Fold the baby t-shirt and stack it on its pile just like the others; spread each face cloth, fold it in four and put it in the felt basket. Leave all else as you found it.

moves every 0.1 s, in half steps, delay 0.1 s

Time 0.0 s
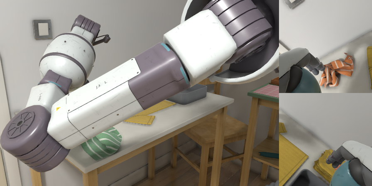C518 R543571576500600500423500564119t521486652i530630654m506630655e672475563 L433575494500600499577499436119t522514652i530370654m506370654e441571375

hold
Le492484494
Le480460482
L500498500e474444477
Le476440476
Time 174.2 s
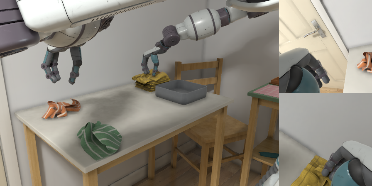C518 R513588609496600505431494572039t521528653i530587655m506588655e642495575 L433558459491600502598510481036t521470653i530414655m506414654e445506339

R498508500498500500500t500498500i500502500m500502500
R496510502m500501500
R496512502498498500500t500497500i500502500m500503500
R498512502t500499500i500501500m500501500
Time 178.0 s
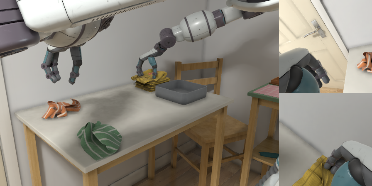C518 R509593611498600501422498563084t522506653i530611654m506610654e636496576 L433558459491600502598510481036t521470653i530414655m506414654e445506339

R496504502500498500500t500493499m500509500
R496502502
R496504502498498498500
R498504502498498498500t501500500i500499500m500503500
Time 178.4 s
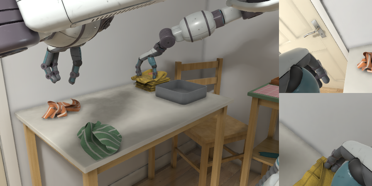C518 R508593611498600501422498562092t521502653i530613655m506616654e635496576 L433558459491600502598510481036t521470653i530414655m506414654e445506339

Rt501507501i500496500m500498500
Rt500512501i500493500m500495500
Rt500514501i500492501m500494501
Rt500509500
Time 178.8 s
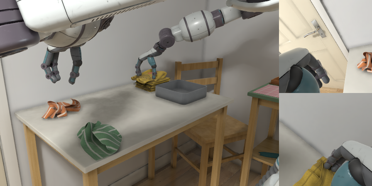C518 R508593612499600501421499561082t522509653i530609655m506614654e635496576 L433558459491600502598510481036t521470653i530414655m506414654e445506339

R500502500500500500500t500504500i500497500m500495500
hold
Rt500499500m500495500
Ri500499500
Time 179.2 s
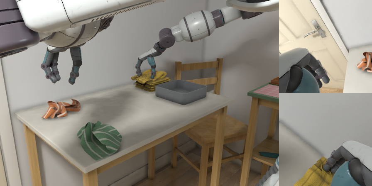C518 R508593612498600501421498561073t522514654i530604655m506610654e635496576 L433558459491600502598510481036t521470653i530414655m506414654e445506339

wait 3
R502504498
Rt499499500
R504504498
R506504498
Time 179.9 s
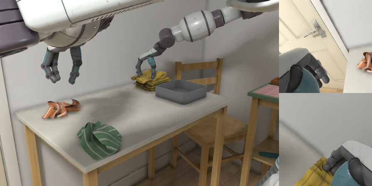C518 R508593611498600501421498561072t522514654i530604655m506609654e635496576 L433558459491600502598510481036t521470653i530414655m506414654e445506339

R510504498
R510504498i500501500
R510504498
R510504496
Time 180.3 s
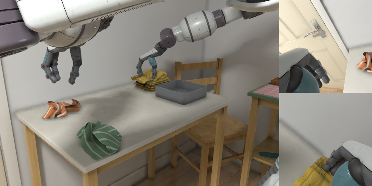C518 R510593611498600501421498561073t521514654i530604655m506609654e637496575 L433558459491600502598510481036t521470653i530414655m506414654e445506339

R510504496
R510504498
R508506500
hold
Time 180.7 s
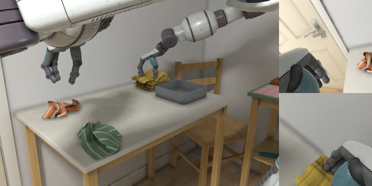C518 R511593611498600501421498561073t521514654i530605655m506609654e638496575 L433558459491600502598510481036t521470653i530414655m506414654e445506339

R504504500
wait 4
R500498500
R502496500
R502488500
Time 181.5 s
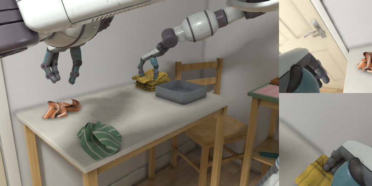C518 R511592610498600501421498561073t521513654i530605655m506609654e639495575 L433558459491600502598509481036t521470653i530414655m506414654e445506339

R502480500
R500472500
R500470498t500496500i500502500
R500470500t500493500i500506500m500503500
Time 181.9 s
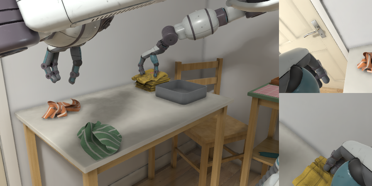C518 R512588610499600501421499561073t521513654i530605655m506607654e640494575 L433558459491600502598510481036t521470653i530414655m506414654e445506339

R500472500t500492500i500507500m500505500
R500472498m500504500
R498470492
R498466486
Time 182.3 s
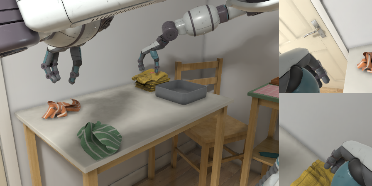C518 R512582610499600501421499561086t521505654i530611655m506611654e642492575 L433558459491600502598510481036t521470653i530414655m506414654e445506339

R498466482
R498466478e506482502
R498470476
R497474472
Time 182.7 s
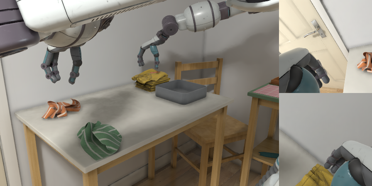C518 R511574606499600501421498561087t521505654i530612655m506611654e643488576 L433558459491600502598509481036t521470653i530414655m506414654e445506339

R497480470i500499500m500498500
R495486466t500501500m500499500
R493488462500498500500t501509500i500495500m500497500
R493490454t500501500i500498500
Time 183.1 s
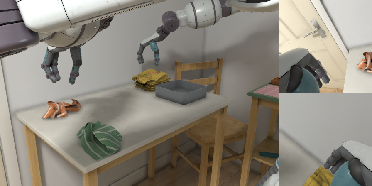C518 R510570599499600501421498561085t521505654i530611655m506610654e644488575 L433558459491600502598510481036t521470653i530414655m506414654e445506339

R493492446498496500500t500503500i500496500m500496500
R493492440498494498500t500502500m500498500
R491492434500494498500t500512500i500492500m500496500e492494502
R489492428500494500500t500500499i500499500m500498500
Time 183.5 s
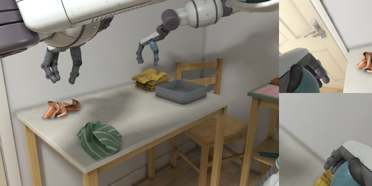C518 R509568588499600501419499559076t522510654i530606655m506607654e644488576 L433558459491600502598510481036t521470653i530414655m506414654e445506339

R489492422498492500500t500501500i500497500m500495500
R488492420498492498500t500501500i500498500m500499500
R488492418500492498500t500511500i500492500m500497500
R488494416500492498500t500500499i500499500e478502502
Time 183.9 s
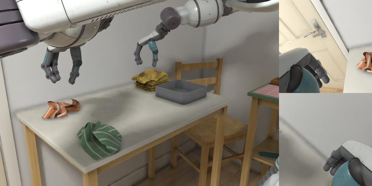C518 R506566571499600500416499554068t522514654i530602655m506603654e641489576 L433558459491600502598510481036t521470653i530414655m506414654e445506339

R488496416498490500500t500501500i500498500m500495500e474500502
R486494416498490500500t499500500i500498500m500495500
R488498418498492498500t500507500i500494500m500498500
R487494422500492498500t501519497i500487498m500496499
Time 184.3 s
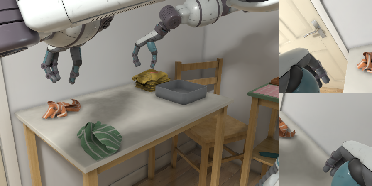C518 R504565553500600500413500549060t521518653i530598655m506599655e635490577 L433558459491600501598509481036t521470653i530414655m506414654e445506339

R489496424500492498500t500501500i500498500m500497500
R491498426498492500500t500499500i500499500m500495500e466504503
R491496434498492500500t499496501i500501500m500496500
R491496440500492500500i500498500m500495500
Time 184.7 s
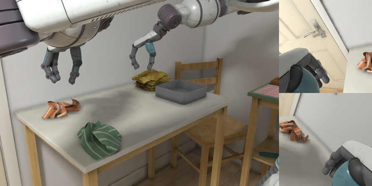C518 R502564537500600500410500544050t521523653i530593655m506595654e628491577 L433558459491600501598509481036t521470653i530414655m506414654e445506339

R491496446500494500500t501506500i500495500m500499500
R493498456498494498500t500500501i500500501m500499500
R495500464t500503500i500497500m500497500
R498500476500498500500t500503500i500497500m500495500
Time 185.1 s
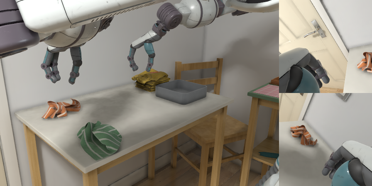C518 R500564527501600500408501540044t521526653i530590655m506592654e622493577 L433558459491600502598510481036t521470653i530414655m506414654e445506339

R498500484500498500500
Rt500506499i500496499m500499500
R500500498t501512498i500492498m500497499
R500500500t500499500i500499500m499500500
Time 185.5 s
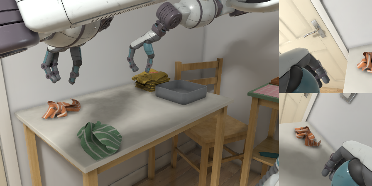C518 R500563524501600500408501539035t522531653i530585654m506587654e621493577 L433558459491600502598510481036t521470653i530414655m506414654e445506339

Rt500503500i500498500m500498500
Rt499494501i500505501m500500501
L500500498
L502502496500502500500
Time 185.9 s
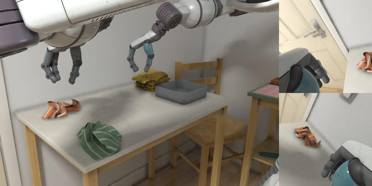C518 R500563524501600500408501539032t522533653i530584654m506586654e621493577 L433558459491600502598510481036t521470653i530414655m506414654e445506339

L504502494500504500500
L504504492500508500500
L506504488500510498500
L506506486500512496500
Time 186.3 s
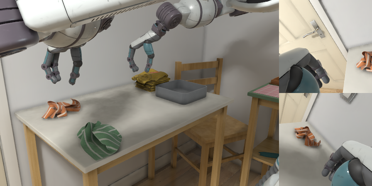C518 R500563524501600499408501539036t521530653i530586654m506586655e621493577 L434559458491600502597509476036t521470653i530414655m506414654e446505335

L508508484500514496500
L508508480500516498500
L510508478500518498500
L510510478498520496500
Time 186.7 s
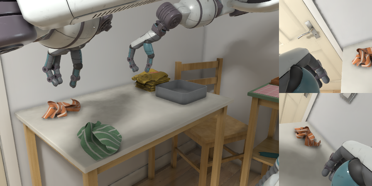C518 R500563524501600499408501539036t521530653i530586654m506586655e621493577 L435560454493600502594507466036t521470653i530414655m506414654e448502327

L512512476498522494500
L511512474498522494500
L511510472498522496500
L511512472498524496500
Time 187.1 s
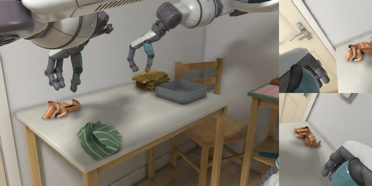C518 R500563524501600499408501539036t521530653i530586654m506586655e621493577 L438563449497600501587503452036t521470653i530414655m506414654e452498319

L513512472498526494500
L513512472498526494500
L513514470498526496500
L513514470498526496500
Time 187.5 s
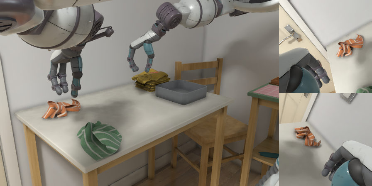C518 R500563524501600499408501539036t521530653i530586654m506586655e621493577 L441565443500600500577500436036t521470653i530414655m506414654e456493310

L513514470496526496500
L513512472496526496500
L513514472496526496500
L513514472496526496500
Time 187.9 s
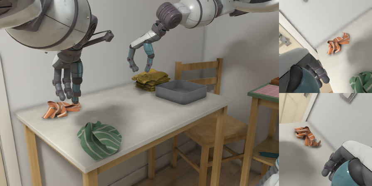C518 R500563524501600499408501539036t521530653i530586654m506586655e621493577 L444568436502600496563496422036t521470653i530414655m506414654e460489303

L513512472496526496500
L513512472496524496500
L513512472496522496500
L514512476496522496500
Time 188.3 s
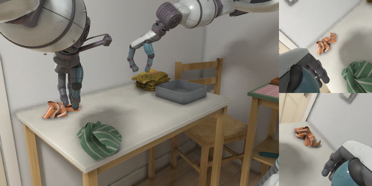C518 R500563524501600499408501539036t521530653i530586654m506586655e621493577 L447571430503600493547492412036t521470653i530414655m506414654e464486299

L512512478496522498500
L510512478496520498500
L510510480496518498500
L510508482496518498500
